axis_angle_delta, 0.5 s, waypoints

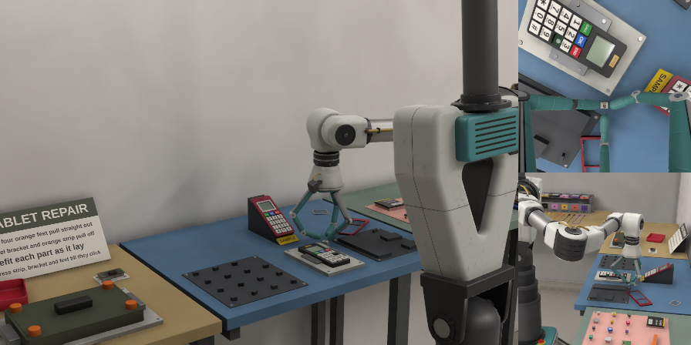R 527 -174 -12, 0 0 -100, 100 -7 0, 20, tips 0 -17 167, 14 8 167, -14 8 168. Base. Camera -651 942 608, 76 -59 -26, -62 -79 -1

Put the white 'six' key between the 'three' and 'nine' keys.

position: -0.1 -0.2 -1.0; rotation: -0.04 -0.27 -0.96 0.3; thumb: 0.0 0.0 0.0; index: 0.0 0.0 0.0; middle: 0.0 0.0 0.0
base: 0.0 -0.1 0.0
